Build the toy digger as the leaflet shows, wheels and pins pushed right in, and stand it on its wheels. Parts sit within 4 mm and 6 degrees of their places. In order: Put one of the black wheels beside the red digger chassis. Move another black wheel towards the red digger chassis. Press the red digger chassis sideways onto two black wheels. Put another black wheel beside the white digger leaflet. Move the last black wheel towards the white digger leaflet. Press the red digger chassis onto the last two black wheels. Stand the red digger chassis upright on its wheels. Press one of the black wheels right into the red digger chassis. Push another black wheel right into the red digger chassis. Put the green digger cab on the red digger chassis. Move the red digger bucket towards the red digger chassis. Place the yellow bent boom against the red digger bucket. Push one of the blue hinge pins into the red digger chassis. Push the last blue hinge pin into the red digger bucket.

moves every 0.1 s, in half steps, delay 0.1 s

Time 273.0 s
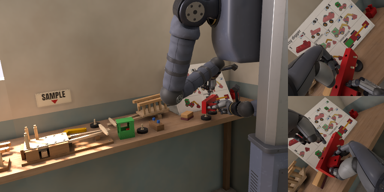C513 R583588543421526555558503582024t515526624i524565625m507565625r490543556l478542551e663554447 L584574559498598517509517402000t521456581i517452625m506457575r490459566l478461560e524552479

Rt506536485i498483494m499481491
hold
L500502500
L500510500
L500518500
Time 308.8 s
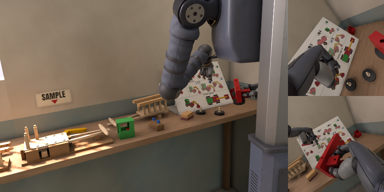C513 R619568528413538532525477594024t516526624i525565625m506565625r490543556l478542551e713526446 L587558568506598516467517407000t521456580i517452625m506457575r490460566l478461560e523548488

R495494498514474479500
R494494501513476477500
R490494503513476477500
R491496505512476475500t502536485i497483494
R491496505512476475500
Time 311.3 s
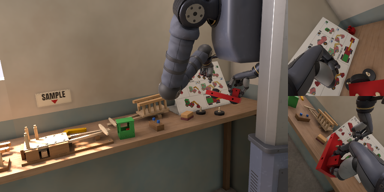C513 R611569533479596518422473556024t514527624i525565625m506566626r490543556l478542551e700541461 L588558568506598516467517407000t521456580i517452625m506457575r490460566l478461560e523548488

R488504504517494477500
R487504505521494472500
R488502507521492472500t504533487
R488504507521492472500
R488506507521494472500
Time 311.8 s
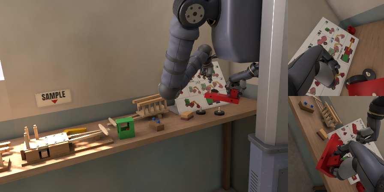C513 R609570535500594533413483547024t515527624i525565625m505566626r490543556l478542551e692546463 L587558568506598516467517407000t521456580i517452625m506457575r490460566l478461560e523548488

R489506506524494473500
R489506506525494475500
R488508507526496477500
R489508508527496479500
R490508507530496479500
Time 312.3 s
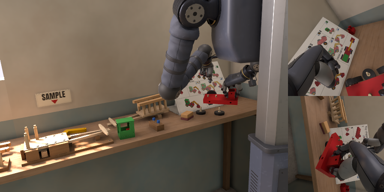C513 R606572538520582554409495541024t514527624i525565625m505566626r490543556l478542551e684550462 L587558568506598516467517407000t521456580i517452625m506457575r490460566l478461560e523548488

R490510507530498479500
R489510508530498479500t505534487i496483494m500482491
R490510510531498481500
R491510509531498481500
R492512511531498481500t506535485i497482493m500481491
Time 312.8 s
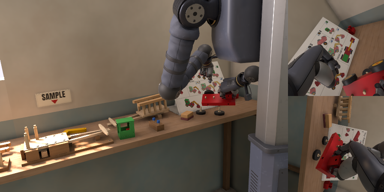C513 R604574541532558575408502538024t514527624i524565625m505566626r490543556l478542551e678552456 L587558568506598516467517407000t521456580i517452625m506457575r490460566l478461560e523548488

R491514514532498483500t506537485i498481493
R491514516533498485500
R493514520536496487500
R494518522535496490500
R492520523535496490500
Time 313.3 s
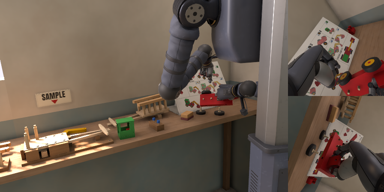C513 R602577546537527589407505537023t515526624i525565625m506566626r490543556l478542551e674553454 L587558568506598516467517407000t521456580i517452625m506457575r490460566l478461560e523548488

R493518524535496490500t505536486i496483494
R493518524536496492500
R493516524536494492500
R492516523534494491500
R494514522530496493500
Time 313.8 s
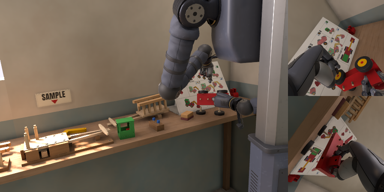C513 R600582553534494594406501534024t515526624i524565625m506565626r490543556l478542551e671554465 L587558568506598516467517407000t521456580i517452625m506457575r490460566l478461560e523548488

R495510516522498495500
R497506511516498496500
R498502505
R499500503503500501500
hold
